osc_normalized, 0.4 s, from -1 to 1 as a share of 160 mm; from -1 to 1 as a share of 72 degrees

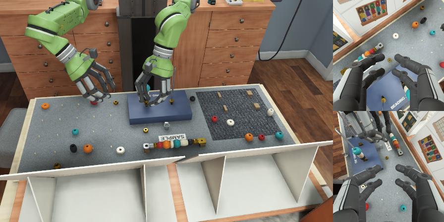R 590 -190 184, 22 61 -76, 94 -34 0, 30, tips 18 -23 147, 18 23 147, -18 23 147, -18 -23 147. L 622 -50 164, 35 -28 -90, -62 -79 1, 19, tips 18 20 145, 18 -16 145, -18 -16 145, -18 16 145. Base. Camera 1249 -132 757, -69 16 -71, 16 99 6

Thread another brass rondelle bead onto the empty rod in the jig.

[0.001, -0.002, -0.001, 0.000, 0.000, 0.000, 0.53, 0.000, 0.000, 0.000, 0.000, 0.000, 0.000, 0.000, 0.000, 0.000, 0.000, 0.000, 0.000, 0.115, -0.125, -0.485, 0.073, 0.110, 0.097, 0.57, 0.000, 0.000, 0.000, 0.000, 0.000, 0.000, 0.000, 0.000, 0.000, 0.000, 0.000, 0.000, 0.000, 0.000, 0.000]
